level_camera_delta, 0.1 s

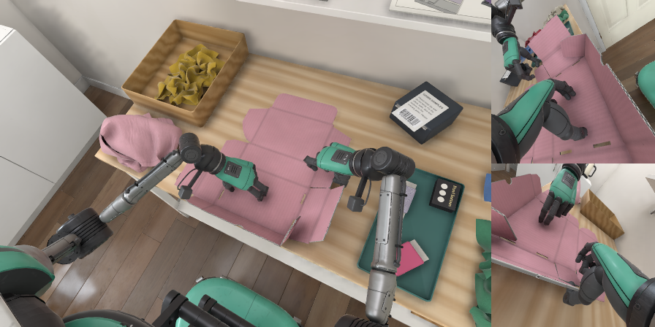R 68 733 317, -10 99 8, -80 -13 58, 27, tips 15 18 106, 16 78 107, 6 44 74, -10 40 66, -21 39 59. L -147 759 297, 1 100 1, -95 1 31, 71, tips 16 -2 124, 24 -88 125, 6 -87 125, -10 -41 64, -21 -40 58. Base. Camera 776, -17 88 45, 98 19 0

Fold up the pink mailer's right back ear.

R492493505500500501498t503502498i500500500m500500500r500500500l500500500 L498513500499500501497t499496500i500500500m500498501r500500500l500500500 B500500500
